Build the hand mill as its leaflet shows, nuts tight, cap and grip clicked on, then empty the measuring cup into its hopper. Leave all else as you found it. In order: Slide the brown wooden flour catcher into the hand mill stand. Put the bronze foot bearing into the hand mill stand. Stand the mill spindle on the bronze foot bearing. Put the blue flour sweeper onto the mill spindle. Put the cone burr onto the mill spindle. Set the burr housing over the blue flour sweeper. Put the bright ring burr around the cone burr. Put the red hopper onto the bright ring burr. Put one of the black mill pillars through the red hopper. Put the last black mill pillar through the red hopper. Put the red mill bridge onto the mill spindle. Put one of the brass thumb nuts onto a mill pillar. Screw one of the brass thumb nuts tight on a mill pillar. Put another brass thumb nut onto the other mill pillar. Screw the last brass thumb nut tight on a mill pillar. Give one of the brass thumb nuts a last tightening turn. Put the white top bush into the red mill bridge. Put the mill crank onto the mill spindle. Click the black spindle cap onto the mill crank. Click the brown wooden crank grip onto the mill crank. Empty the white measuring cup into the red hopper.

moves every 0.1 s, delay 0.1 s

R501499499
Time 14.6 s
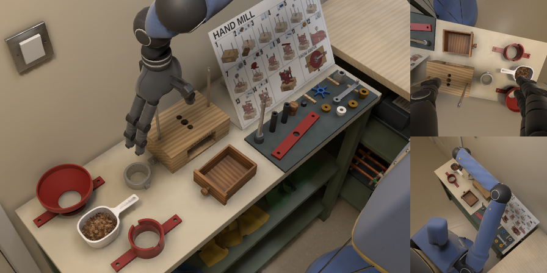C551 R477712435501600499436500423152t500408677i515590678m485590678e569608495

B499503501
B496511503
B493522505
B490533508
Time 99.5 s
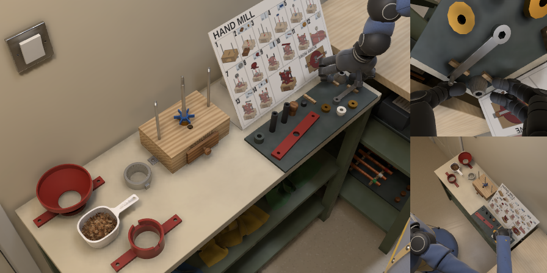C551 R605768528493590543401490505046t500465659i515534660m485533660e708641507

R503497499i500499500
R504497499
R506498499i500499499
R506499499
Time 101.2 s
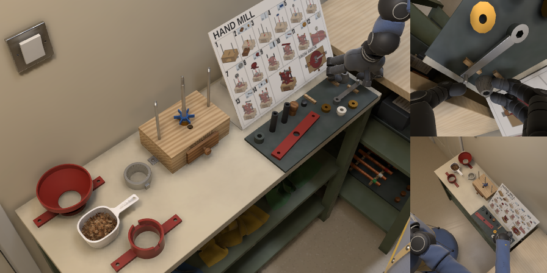C551 R611767528493590543401490505046t500465659i515534660m485534660e716643502

hold
hold
R499486499
R498475499500498500500m500499499
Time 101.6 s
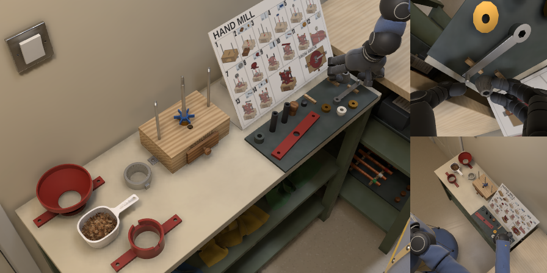C551 R611767528493590543401490505046t500465659i515533660m485534660e717643501

R498476498500488500500t500502499i500498499m500497499
R498483499500477500500t500503499i500498499m500496499e537503473
R500488500500471500500t500501500i500500501m500499501e541504467
R501492500500469501500m500500501e539506465
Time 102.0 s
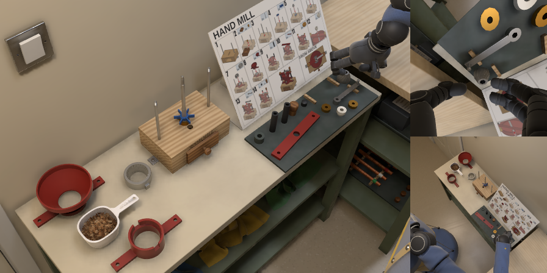C551 R611759528486590541401491487042t500467658i515531659m485531659e726644495

R500494500500468501500e534507468
R500495501500468501500e528506473
R499495501499467502500e521505478
R500497501499467501500e515504485
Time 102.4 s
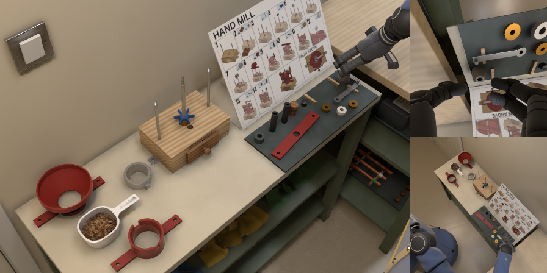C551 R610756529470590530417491444042t500467659i515532660m485531660e739646483

R500496501500468501500
R500497501500468501500
R500498501499467501500e496497505
R499498501499467500500
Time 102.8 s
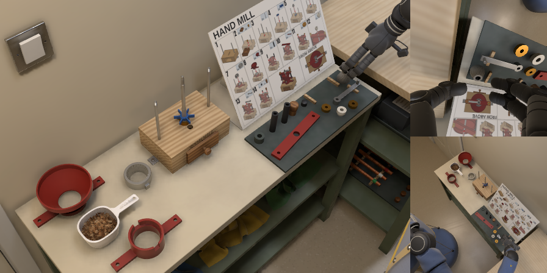C551 R610756529458590511453490412042t500467659i515532660m485531660e742645480

R499498501500468500500
R498498501500468500500
R498499501499468500500e474495525
R498500501499467499500
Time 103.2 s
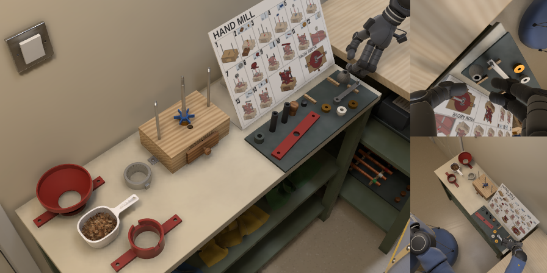C551 R610755529457590490500489401042t500467659i515532660m485531660e736643486

R498500501500467499500
R498501500500468499500
R498501500500468499500
R497501500500467499500
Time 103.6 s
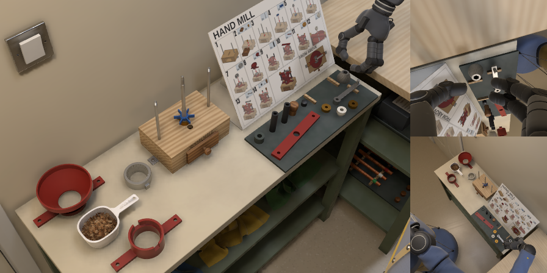C551 R609756529467590471547489412042t500467659i515532660m485531660e723640497

R497502499500467499500
R497503499500468499500
R498504499500469498500
R498504499500471498500
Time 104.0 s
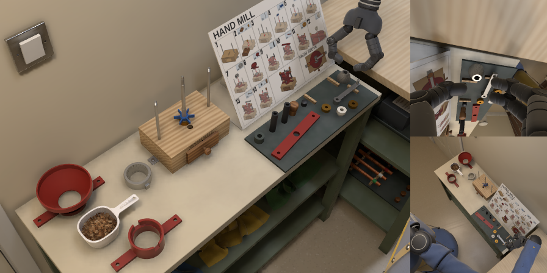C551 R608758529484590459582489444042t500467659i515532660m485531660e707640508

R497504499500478499500e466498516
R498504499501486499500
R500501499501493499500
hold
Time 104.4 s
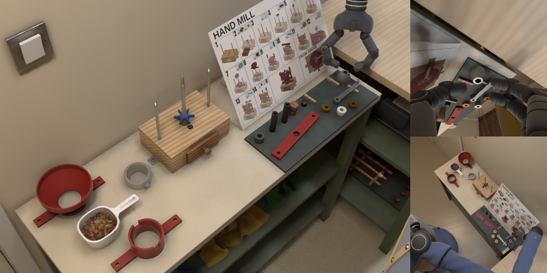C551 R608760530499590456596489474042t500467659i515532660m485531660e694639514

hold
hold
hold
R500506499500503500500
R501514500501505499500
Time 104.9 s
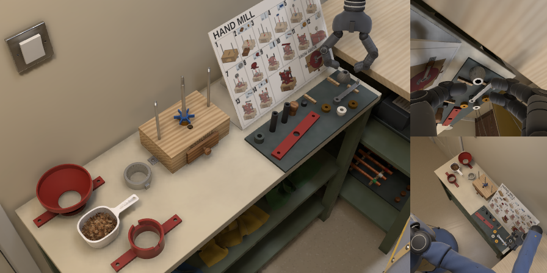C551 R608760529500590456596488476042t500467659i515532660m485531660e693639514

R501517500
R501514499
R500507498
hold
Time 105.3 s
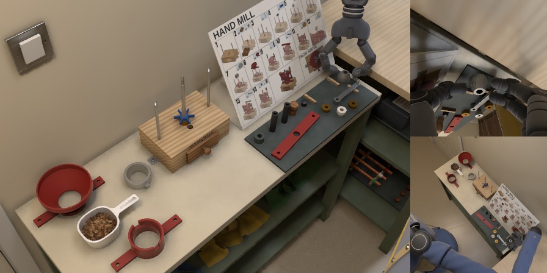C551 R608767530499590456595487472042t500467659i515532660m485531660e692640515

hold
hold
R500499499
hold
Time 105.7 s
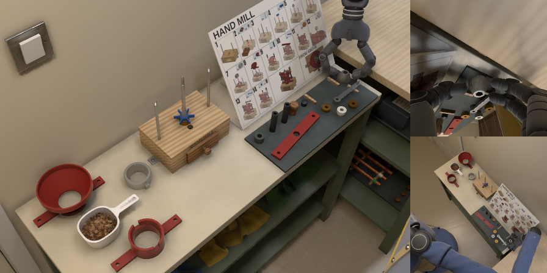C551 R608768530499590457595487472042t500467659i515532660m485531660e692640515

hold
R500499499
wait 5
R500499499
R500500499
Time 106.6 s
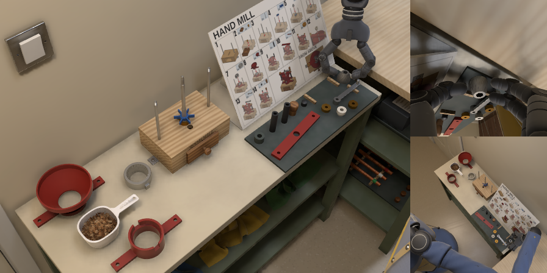C551 R608768530499590457595487472042t500467659i515532660m485531660e692640515

R500500498
R500500498
R500500499
R500500499
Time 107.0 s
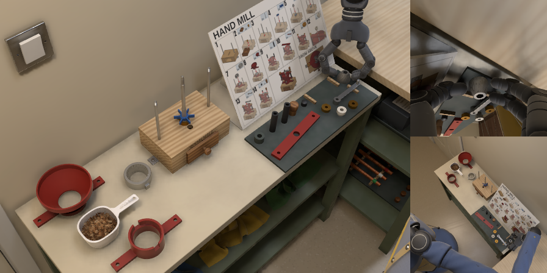C551 R608769530499590457595487472042t500467659i515532660m485531660e691641515

R500498499
hold
hold
hold
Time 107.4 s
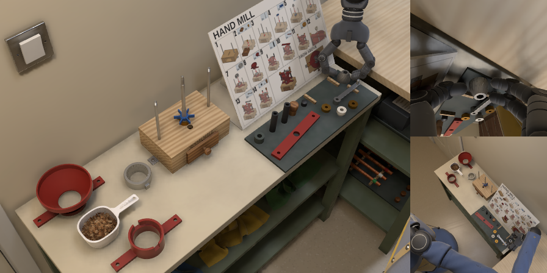C551 R608769530499590457595487472042t500467659i515532660m485531660e691641515

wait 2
Rt500502500i500498500m500498500
Rt500506500i500495500m500495500
R500499499i500495500m500495500
Ri500495500m500495500
Rt500502500i500495500m500495500
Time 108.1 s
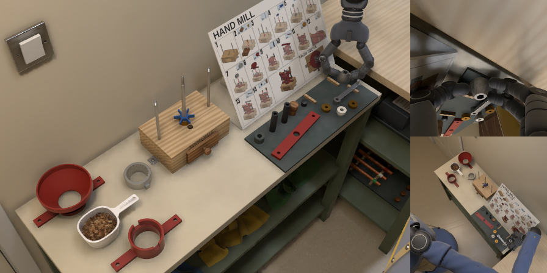C551 R608769530499590457595487472033t500472659i515528660m485527660e691641515

R501499498t500497500i500495500m500495500
Ri500498500m500499500
Rt500503498i500497498m500497498
Rt500509496i500494497m500494497
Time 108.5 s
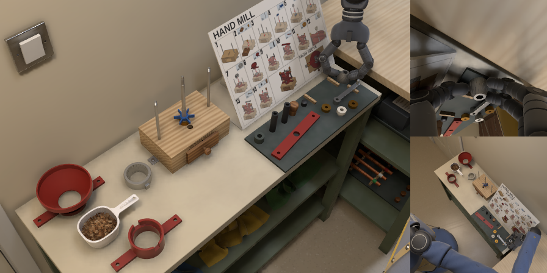C551 R608769530499590457595487472030t500471658i515524660m485524660e691641515

Rt500514494i500490495m500490495
hold
Rt500514494i500488495m500488495
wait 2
R500490499
R500482499
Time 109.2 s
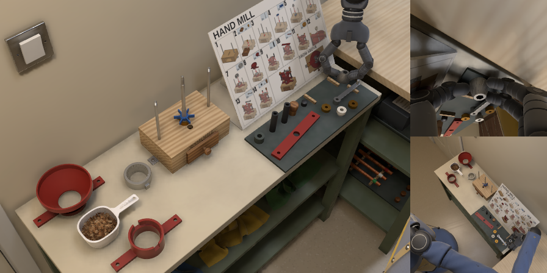C551 R608769530499590457595487472030t500472659i515524660m485524660e691641515

R500479498
R500480498
R500488499
R500495499
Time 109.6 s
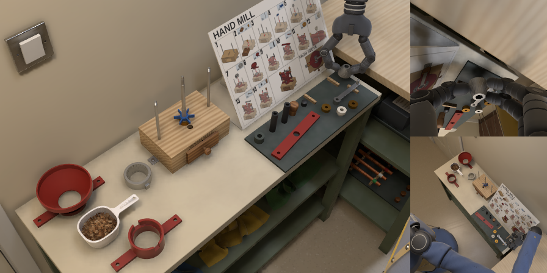C551 R608762530499590457595488472030t500471659i515524660m485523660e694640514

R500498499
hold
hold
hold
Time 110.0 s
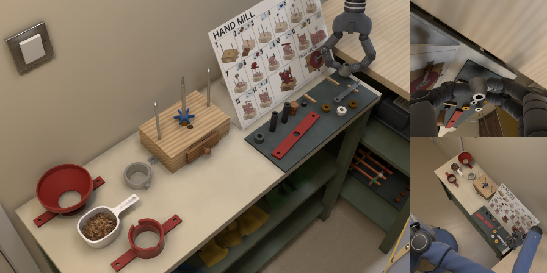C551 R608761530499590457595487472030t500471659i515524660m485523660e694640514

hold
R500497499
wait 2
R501497498
Rt500515492
R499497498
R491492494500503500500
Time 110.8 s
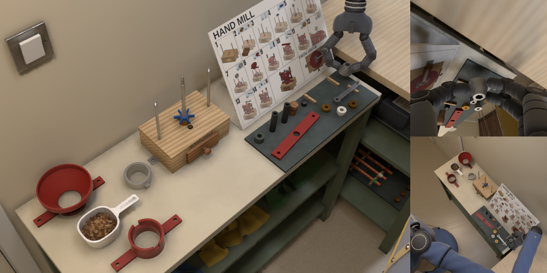C551 R608761530499590457595487472030t500471659i515524660m485523660e694640514

R482486489500507500500
R472479482500512501500
R465474477500516501500
R461471475500523501500
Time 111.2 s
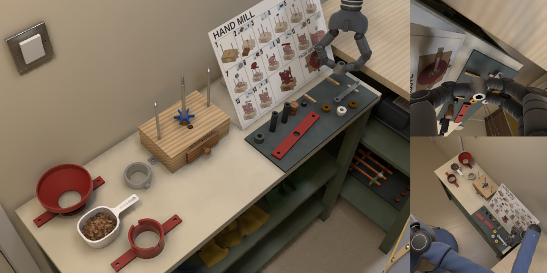C551 R600756526495590457592487462030t500471659i515524660m485523660e695639514

R459471475500528501500
R459472475499531501500
R459473476499531501500
R460474476500531501500
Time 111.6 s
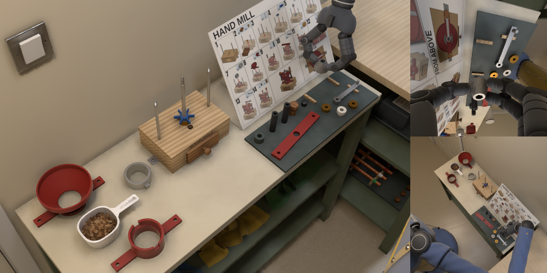C551 R582745516479590463571488431030t500471659i515524660m485523660e700638511

R460475477500531502500
R460476477500531502500
R461477477500531501500
R460477477500531501500
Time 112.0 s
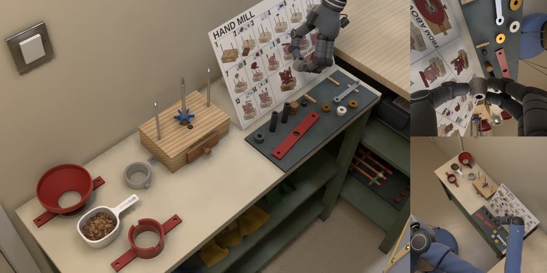C551 R565735507464590476533488406030t500471659i515524660m485523660e701638511

R461478478500531502500
R461479478500531502500
R461480478500531501500
R462480479500530500500
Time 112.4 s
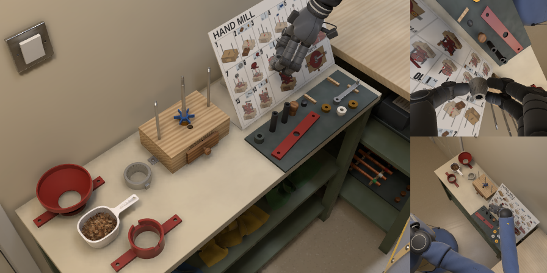C551 R547726498457590495487488401030t500471659i515524660m485523660e691637515

R463481479500529500500
R465482480501527501500e434477514
R467483482501526501500e430475511
R467483482501526500500e425477508
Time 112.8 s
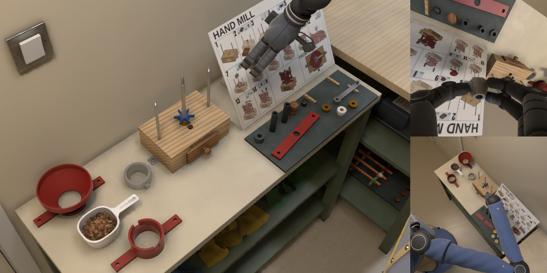C551 R532720491458590513448488415030t500471659i515524660m485523660e665632523

R468485481500525499500e421481503
R469486483501524499500e422481498
R471486484501523499500e426475493
R473486484500521499500t500515491m500489496e432461486
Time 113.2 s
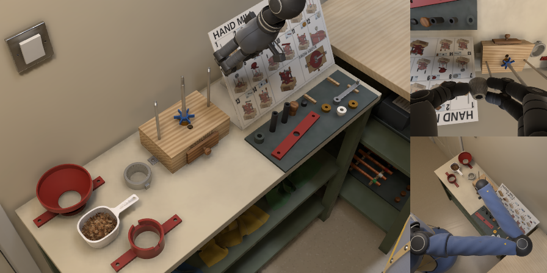C551 R518714485466590528421488440030t500471659i515524660m485523660e631622525

R474486485500521499500e435450479
R472485485501521500500e436447473
R471485484501521500500e438452469
R470485484501521499500e441457466
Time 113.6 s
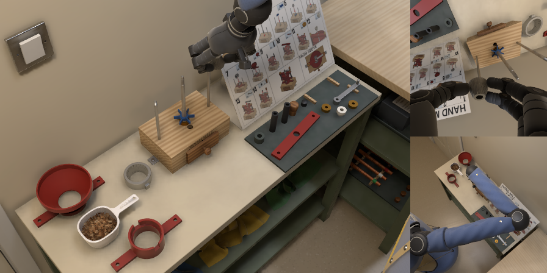C551 R506709479476590537406488468030t500472659i515524661m485523661e601602516

R467484482500519499500e445462463
R463483480500516500500e449468462
R471489484500510500500e463479471
R484498490e480491484
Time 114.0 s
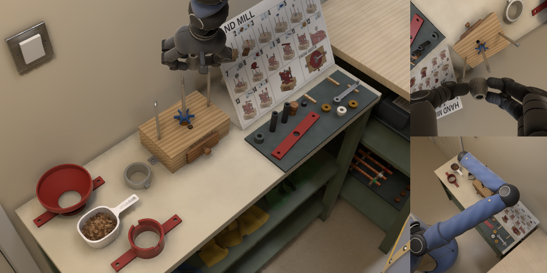C551 R491703472489590542401489496030t500472659i515524661m485523661e576585500

R495501496e493498494
R499500498e499501499
hold
hold
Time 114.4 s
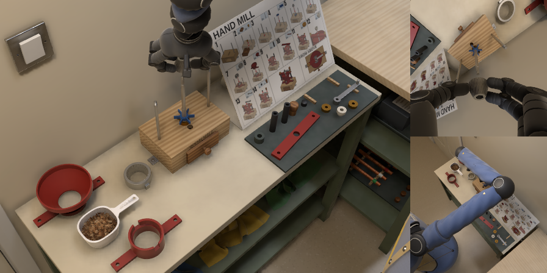C551 R487703470490590543401490499030t500472659i515524661m485523661e571581495

hold
hold
R501498499
hold
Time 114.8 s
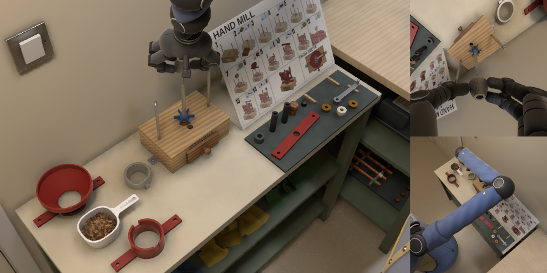C551 R487703470490590543401490499030t500472659i515524661m485523661e571581495

hold
hold
R500503498501505501500e493496494
R499508499501509501500e487489486
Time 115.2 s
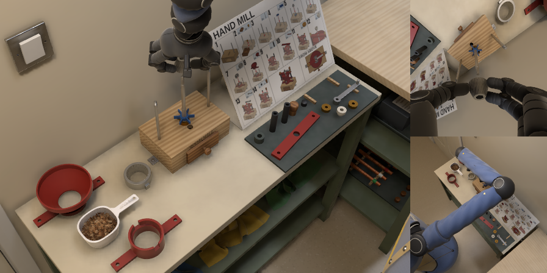C551 R487703470490590542401489499030t500472659i515524661m485523661e571581495

R499510499500510501500e485487483
R499509499500510501500e487489485
R501510499500507501500e490498492
R501511499e494506499
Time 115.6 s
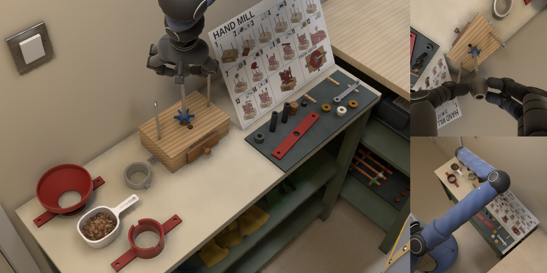C551 R487708470495590544402488513030t500472659i515524661m485523661e565576488

R501512500e495510502
R500514499e494512502
R500521498e492517503
R500529497e489522504
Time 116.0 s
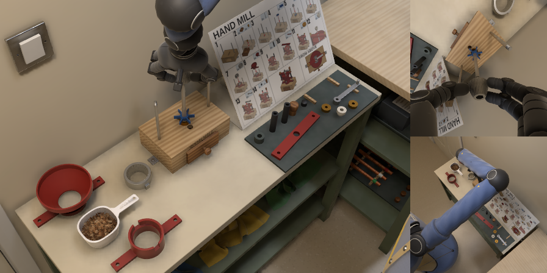C551 R487714471496590544402488515030t500472659i515524661m485523661e562578488

R500537498e486528504
R501542498e486531504
R501536499e489527503
R501523499e493519502
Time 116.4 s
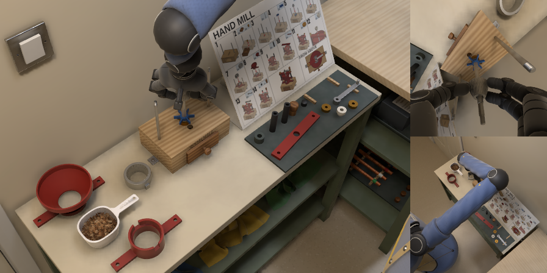C551 R487730470496590544402488515030t500472659i515524661m485523661e556589488

R501510498
hold
hold
hold
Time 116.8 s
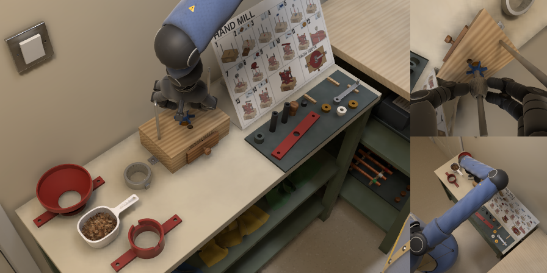C551 R487737470496590544402488515030t500472659i515524661m485523661e554593489

Ri500489496m500489495
hold
hold
R500499498
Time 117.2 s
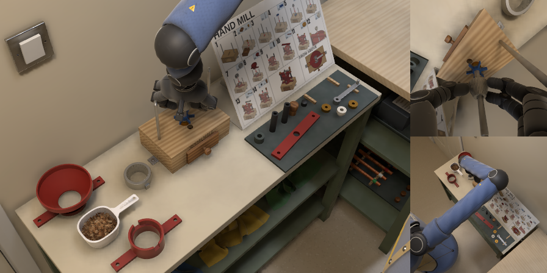C551 R487737470496590544402488515030t500472659i515524661m485524661e554593489

R500500498500499500500
R500500498500498500500
R501500498500497501500
R501501498
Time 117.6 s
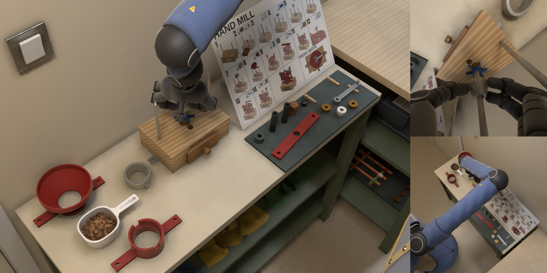C551 R487738470495590544402488514030t500472659i515524661m485524661e554594489

hold
R500500498
hold
R500500499
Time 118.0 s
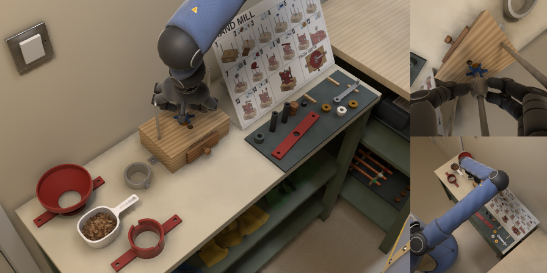C551 R487739470493590544402487512030t500472659i515524661m485524661e555594490

hold
R500500499
R500500498
hold
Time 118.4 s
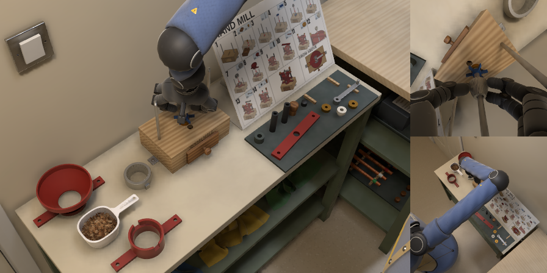C551 R487740470493590544402487512030t500472659i515524661m485524661e554595490

R501499498
R501500499
R500500499
R500501499
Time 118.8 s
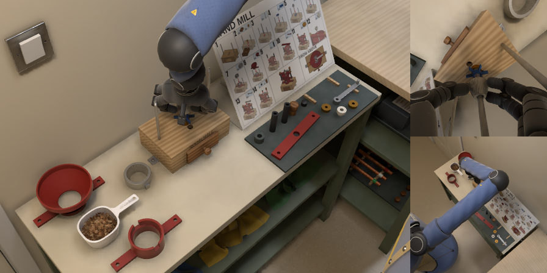C551 R487740470493590544402487512030t500472659i515524661m485524661e554596490

R500502498
R501503498
R501504498
R501504499
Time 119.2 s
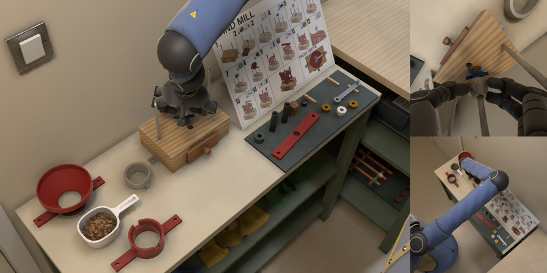C551 R487742470493590544402487512030t500472659i515524661m485524661e554597490

R500504499
R500503498
R500503498
R500503499
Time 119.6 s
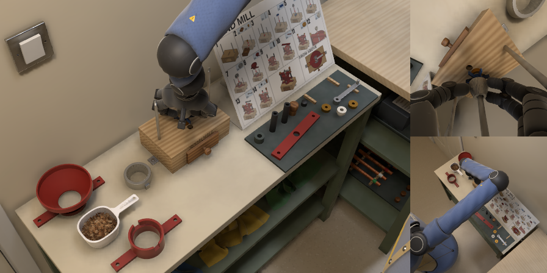C551 R487745470494590544402487512030t500472659i515524661m485524661e553599490

R501503499t500514493i500488494m500488494e496504498
R501503498
R500501498
R500500499
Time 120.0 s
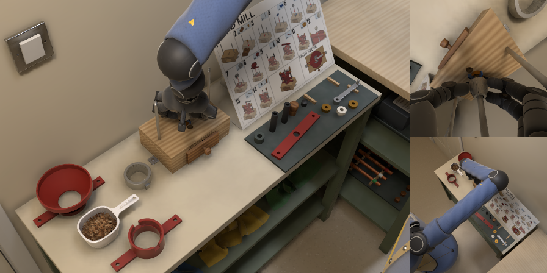C551 R487747470493590544402487512030t500472659i515524661m485524661e552600489

R501498499
hold
hold
R500498498
